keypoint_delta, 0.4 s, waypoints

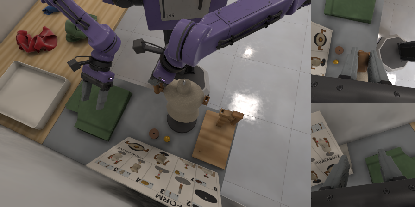R -281 521 234, -39 65 -65, -86 0 52, 58. L -57 464 280, -44 88 18, 38 1 92, 23. Base. Camera 1559, -11 92 38, 99 12 0

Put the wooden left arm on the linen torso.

L500510500492499480509500522 B500500500
